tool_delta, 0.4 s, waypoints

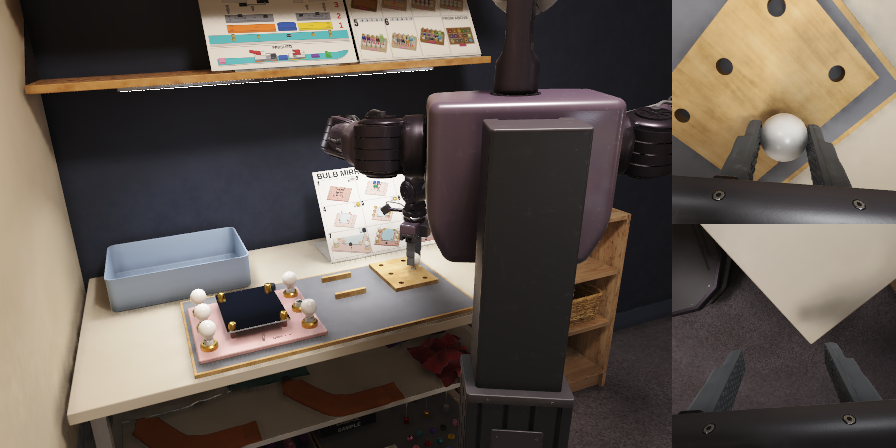R 567 538 1265, 0 100 0, 28 0 96, 69. L 203 623 1408, 0 100 0, 49 0 87, 38. Base. Camera 1459, -1 34 94, 100 4 0

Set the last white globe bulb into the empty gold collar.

R500500500500500500500 L501498480500499500498 B500500500
